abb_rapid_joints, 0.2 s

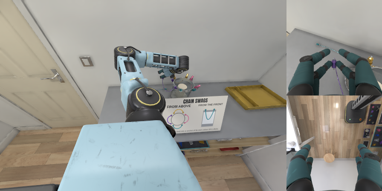R joints 17 134 -7 89 133 -103 -96, 328 -487 514, 0 0 -100, 0 100 0, 112, tips 19 -66 131, 19 66 131, -19 66 131, -19 -66 131. L joints 79 111 -90 109 -130 95 20, 247 684 257, -24 65 -73, 94 34 -1, 19, tips 19 18 131, 19 -17 131, -19 -13 133, -19 12 133. Torso joints 830. Base. Head 86 46. Camera 56 80 671, 5 69 -72, 100 -7 0
T_ROB_R: MoveAbsJ [17.5,134.4,-7.4,88.7,132.9,-103.1,-96.3], vmax, fine, tool0;
T_ROB_R: g_MoveTo 111.7;
T_ROB_R: Set_thumb [18.6,-65.8,131.2];
T_ROB_R: Set_index [18.6,65.7,131.2];
T_ROB_R: Set_middle [-18.6,65.7,131.2];
T_ROB_R: Set_ring [-18.6,-65.7,131.2];
T_ROB_L: MoveAbsJ [79.3,110.7,-89.5,108.7,-130.4,94.6,19.7], vmax, fine, tool0;
T_ROB_L: g_MoveTo 19.1;
T_ROB_L: Set_thumb [18.6,17.9,130.8];
T_ROB_L: Set_index [18.6,-17.3,131.0];
T_ROB_L: Set_middle [-18.6,-12.7,132.9];
T_ROB_L: Set_ring [-18.6,12.0,133.1];
Set_torso [829.7];
Set_base [0.0,0.0,0.0];
Set_head [85.9,46.2];

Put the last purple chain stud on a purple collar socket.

T_ROB_L: MoveAbsJ [76.2,100.1,-91.1,99.9,-141.8,98.8,36.6], vmax, fine, tool0;
T_ROB_L: Set_thumb [18.6,18.4,130.9];
T_ROB_L: Set_index [18.6,-17.4,131.1];
T_ROB_L: Set_middle [-18.6,4.0,126.0];
T_ROB_L: Set_ring [-18.6,-3.0,127.1];
Set_base [0.1,0.0,0.0];
Set_head [85.8,46.2];
